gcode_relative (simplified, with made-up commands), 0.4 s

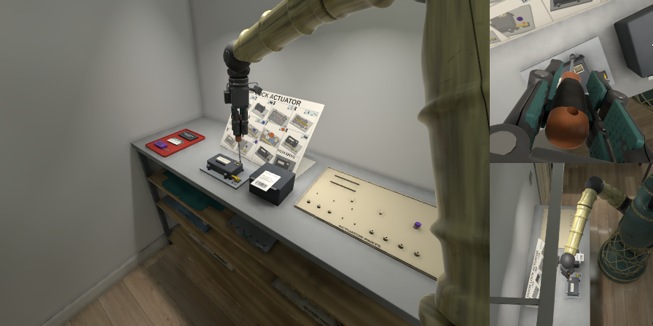R 816 -117 190, 0 -1 -100, -100 1 0, 30. Base. Camera 137 -16 490, 82 -14 -55, -17 -98 0

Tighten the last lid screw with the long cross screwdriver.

G91 G1 X-0.4 Y2.0 Z9.7 A-0.1 B0.1 C17.9 S0.3
